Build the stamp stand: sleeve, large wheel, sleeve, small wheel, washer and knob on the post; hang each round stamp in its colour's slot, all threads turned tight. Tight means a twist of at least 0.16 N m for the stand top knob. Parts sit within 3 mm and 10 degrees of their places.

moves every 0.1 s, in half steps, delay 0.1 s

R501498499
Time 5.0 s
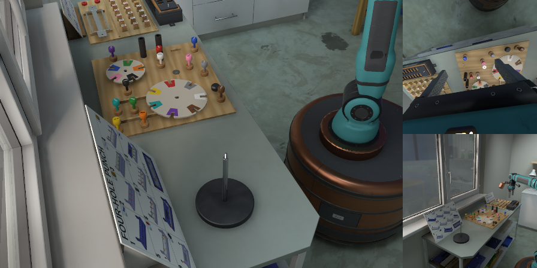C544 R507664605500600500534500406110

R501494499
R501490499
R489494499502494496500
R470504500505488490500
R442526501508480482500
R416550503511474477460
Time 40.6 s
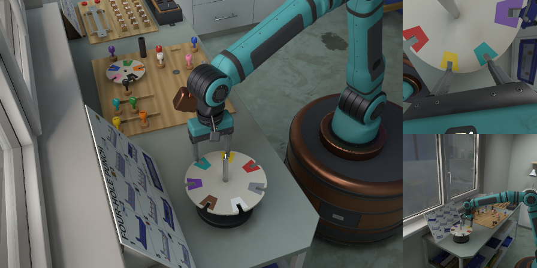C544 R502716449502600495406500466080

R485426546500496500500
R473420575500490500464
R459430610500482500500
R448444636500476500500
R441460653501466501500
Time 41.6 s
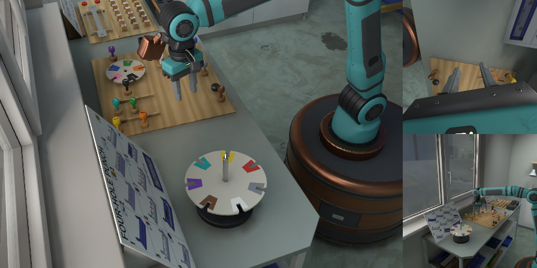C544 R483697495503600496426500433044

R438498664503444503500
R438500664503442503500
R438502664503442503500
R438502664503442503500
R438506664503444503500
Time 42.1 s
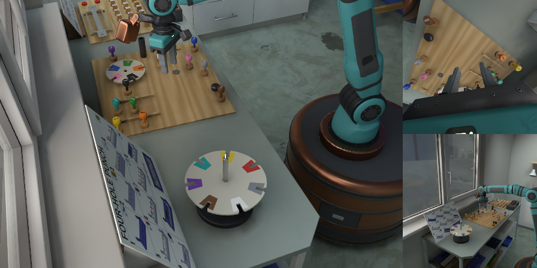C544 R470697529503600498459500409044

R436508662501444501500
R436508662500444503500
R438512661500442503500
R438512661501444504500
R439516660503446503500
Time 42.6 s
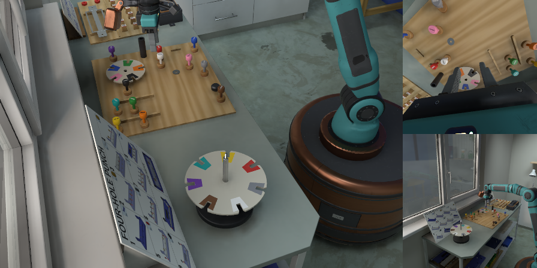C544 R455699563502600499500499400044

R439518660503454503500
R441524656501460501500
R446526640501470501500
R456532618501478501500
R470536581501486501500
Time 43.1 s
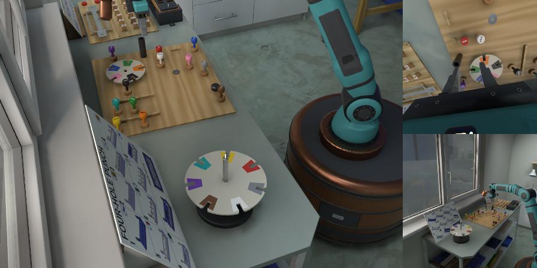C544 R442705594501600500530500404044

R485538546
R495528518
R501518504
R501508499
hold
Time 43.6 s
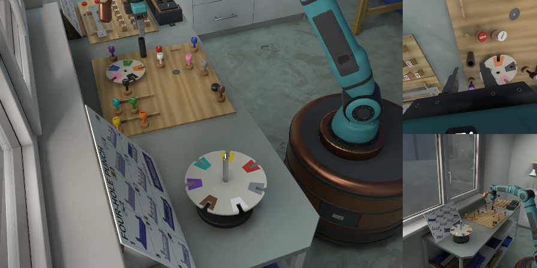C544 R439711603500600500534500406044

hold
hold
hold
hold
hold
R503496497
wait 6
R501502499
R501510499
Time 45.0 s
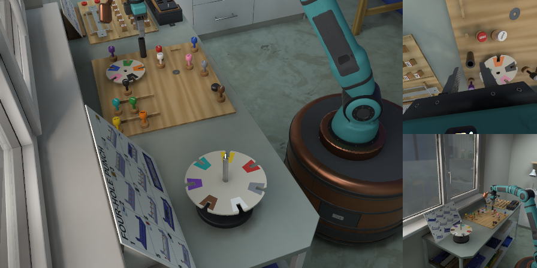C544 R439711602500600500534500406044

R503530497
R502548496
R502554496
R501548499
R503532500
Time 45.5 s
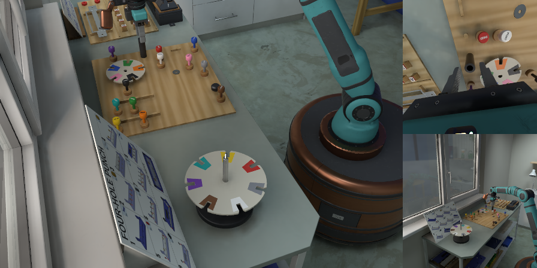C544 R439719602500600500534500406044

R503516500500500500460
R501506499500500500460
R501500499500500500460
R501498499500500500476
hold
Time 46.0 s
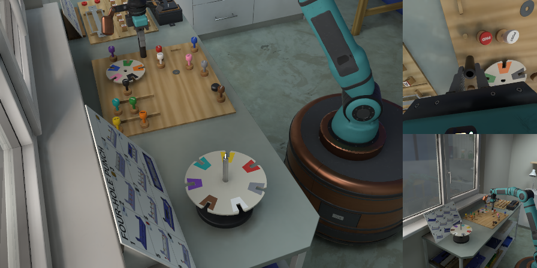C544 R439723602500600500534500406023

R501492499
R503482497
R506456495
R508430485499498501500
R519410453499494501500
R533404417500490500500
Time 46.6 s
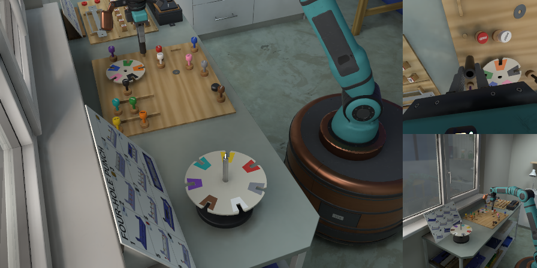C544 R439716601500600500534500406023

R548408384500484500500
R557416363500480500500
R560426352500474500500
R562434345500468500500
R562440342499460499500
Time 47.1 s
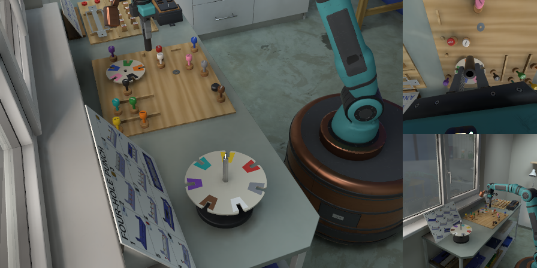C544 R450699576500600501547501412023

R563444340497456500500
R563448340497454500500
R565450339499452499500
R565452339500452500500
R566456338500452500500
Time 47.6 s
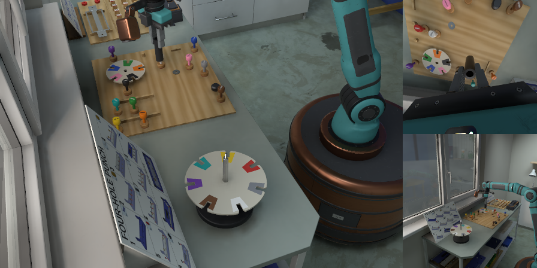C544 R463688543500600500573500431023

R566456338497452500500
R565458336497452500500
R565460336499452499500
R565460336499452499500
R565462336499450499500
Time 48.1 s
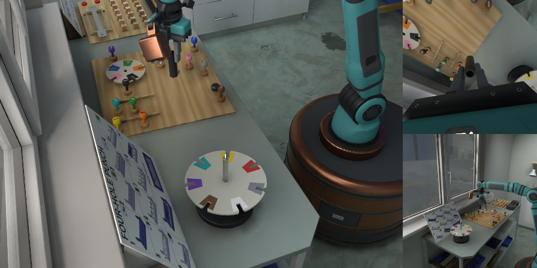C544 R476680509500600501592500460023

R565462336499450499500
R565464336499452499500
R565466336497452500500
R564468335497452500500
R565468336497452500500
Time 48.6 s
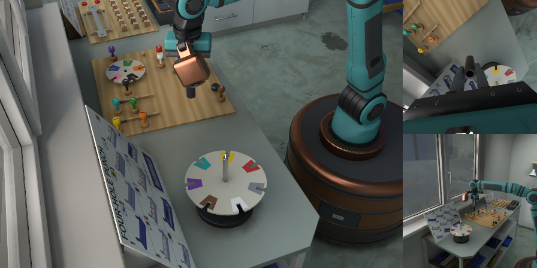C544 R490673475500600500600500494023

R565470336500454500500
R565472336500458500500
R564476335499464499500
R564480338499470499500
R557488354499478499500
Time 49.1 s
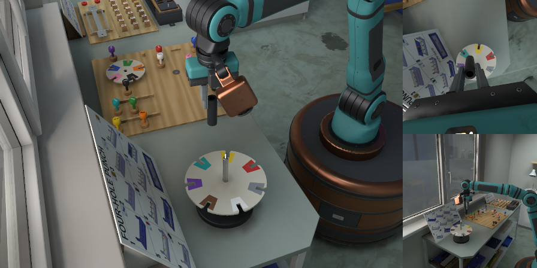C544 R504667441500600500597500525023

R549498375499484499500
R534514415497490500500
R521524452
R509524481
R503516494
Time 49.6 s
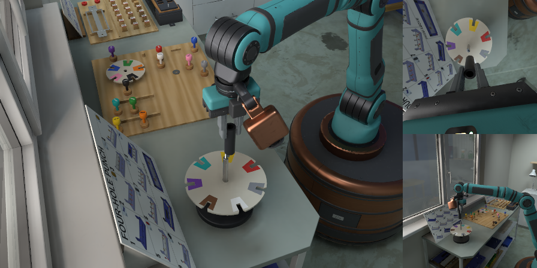C544 R512669420500600500594500534023

R500508500500500500500
R501502501
hold
hold
hold
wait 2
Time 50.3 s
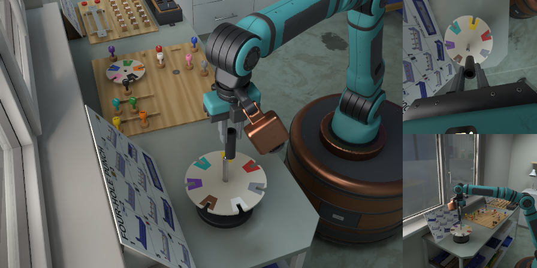C544 R512671420500600500594500534023

R500496506
R501498507
hold
hold
R500496503
R500496503
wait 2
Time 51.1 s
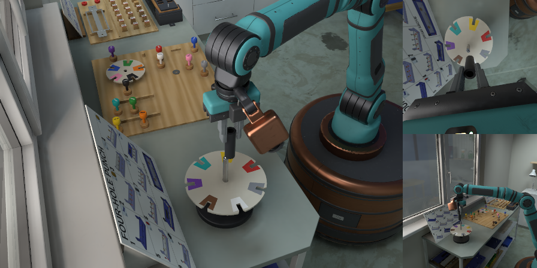C544 R512671420500600500594500534023

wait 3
R500498508
R496502514
R493514525
R491526532501500501500
R493530528
R496530517
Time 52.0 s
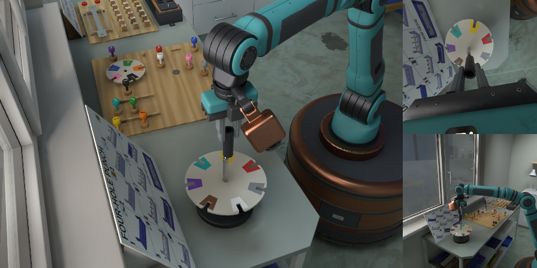C544 R511673423500600500594500534023

R500524506
R501522501
R501514501
R503510503
hold
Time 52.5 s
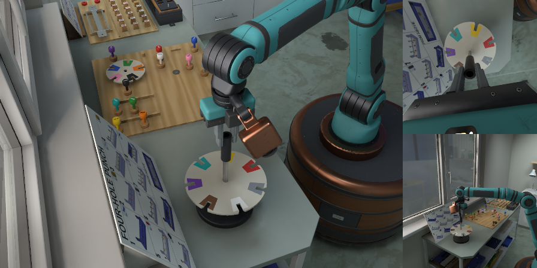C544 R510679425500600501594500534023

hold
hold
hold
R501500501
R503508503
R503528503
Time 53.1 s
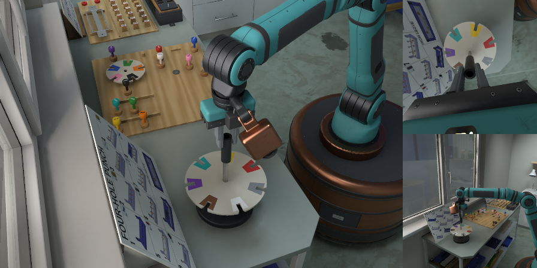C544 R511680425500600501594500534023

R501550504
R500570503
R500582503
R501574501
R503558503
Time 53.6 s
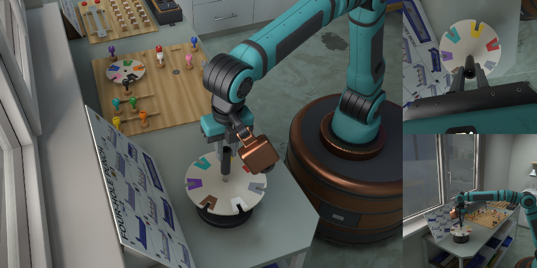C544 R510693425500600501594500534023

R503534503
R501518504
hold
hold
hold
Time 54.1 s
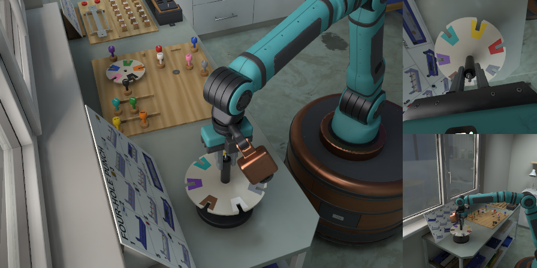C544 R510699425500600500594500534023

R501498501500500500520
hold
hold
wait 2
R501490504
R501480504
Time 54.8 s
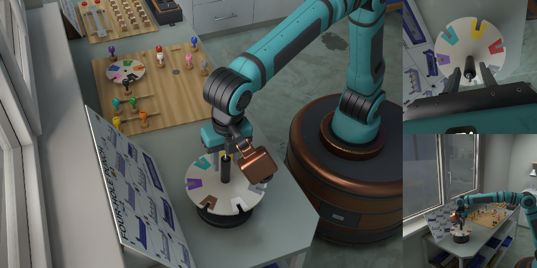C544 R510700425500600500594500534043

R501454504
R500432508
R487422530500498500500
R474426561500494500532
R454444601500490500500
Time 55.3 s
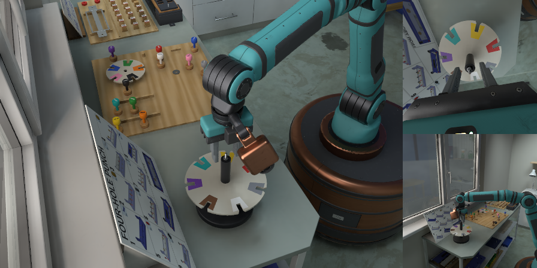C544 R510691426500600500594500534043

R439464633500486500500
R430484652500480500500
R428498659500476500500
R428508662500472500500
R426514663500470500500
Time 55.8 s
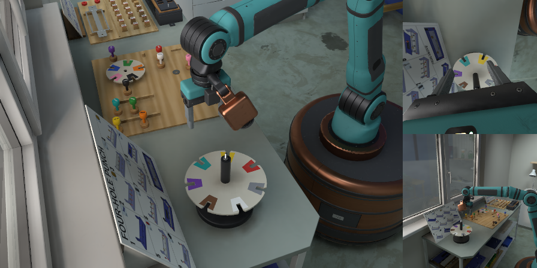C544 R497684452500600500589500545075

R426520663501468501500
R425522662501466501500
R427528660501466501500
R427530660501468501500
R427534660501468501500
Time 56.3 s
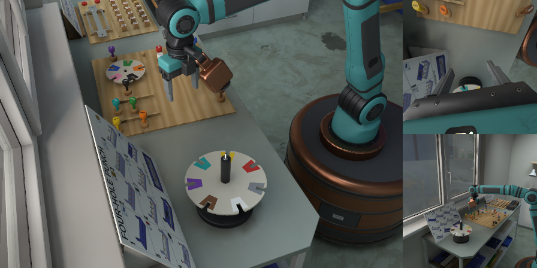C544 R481688485500600500577500564075

R427536658501468499500
R427540658501468499500
R427542658503468500500
R430546658501466501500
R428548656501466501500
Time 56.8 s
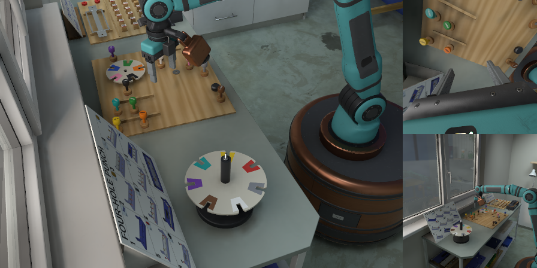C544 R465696517500600499560500580075

R430554655501468501500
R430558652501472501500
R430566649503476500500
R433574644503480500500
R441586626503484500500
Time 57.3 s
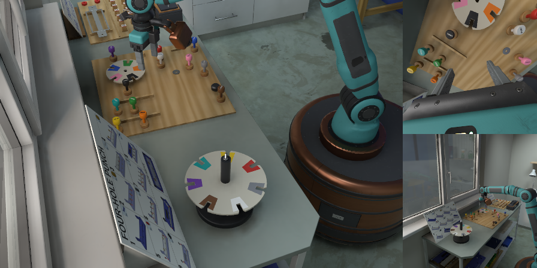C544 R450707549500600499541501591075

R454596601501490501500
R471590564501494501500
R487576530
R497552511
R501528501
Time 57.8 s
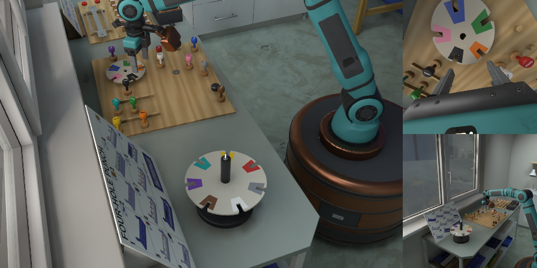C544 R441726568500600500533500594075

R501510499500500500500
hold
hold
R501498499
hold
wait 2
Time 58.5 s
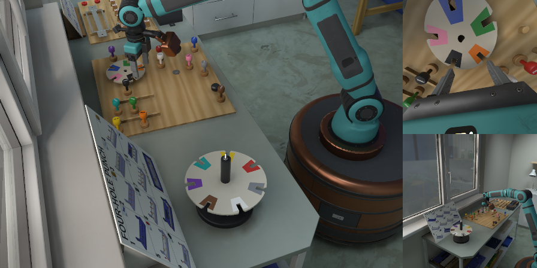C544 R441730569500600500533500594075

hold
R504496496
R503496494
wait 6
R503498500
hold
R503500497
R503504497
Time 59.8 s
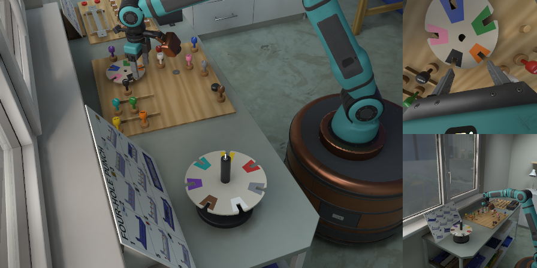C544 R441730568500600500533500594075

R503506497
R501508499
R501508499
R501510499
R501510499
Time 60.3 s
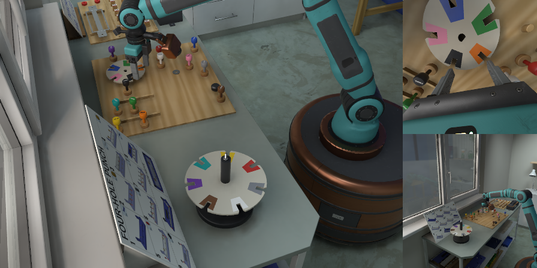C544 R441731568500600500533500594075

R501510499
R501508499
R501510499
R501508499
R501508499
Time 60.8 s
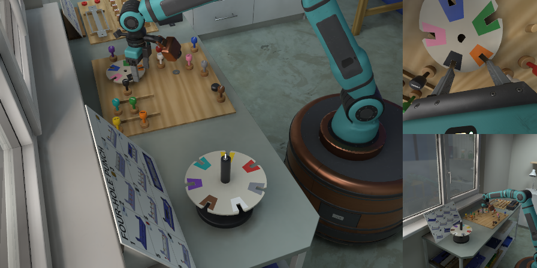C544 R441734568500600500533500594075

R501506499
R503504500
R503502500
hold
hold
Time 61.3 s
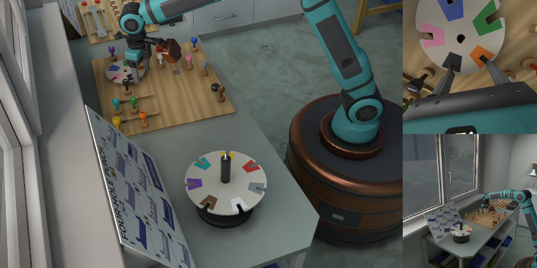C544 R441736568500600500533500594075

hold
R503498497500500500460
R503498497500500500460
R501498499500500500460
R501498499500500500490
R501494499500500500490
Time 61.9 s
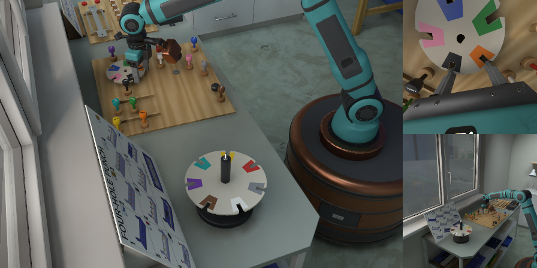C544 R441736568500600500533500594068

R503488500500500500490
R503474497
R506456495
R514438479
R526424457501498501500
R542418430501496501500
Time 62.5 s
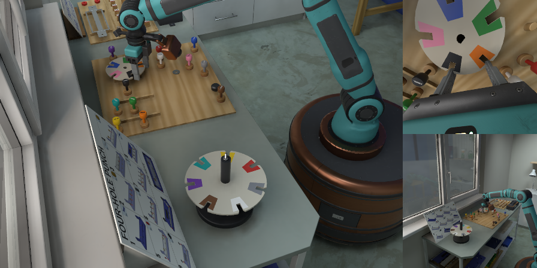C544 R441731567501600500533500594068

R559416404
R568420385500494500500
R576426372500494500500
R579434367500492500500
R582438364497492500500
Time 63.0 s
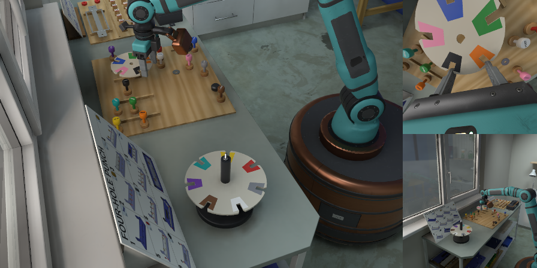C544 R453715548500600501530499595068

R582442364497490500500
R582446361497490500500
R581448360500490500500
R584450360500492500500
R584452360500492500500
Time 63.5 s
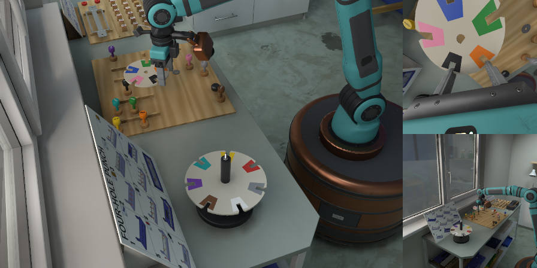C544 R470703520500600500524500597068

R584454360499490499500
R584456360499490499500
R584458360497490500500
R582460358499492501500
R585460359499492501500
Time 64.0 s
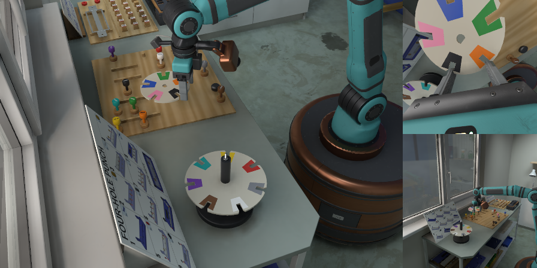C544 R487694491500600501518499598068

R585462359499490499500
R584464357499490499500
R584466357499490499500
R584468357499492499500
R584470357499492501500
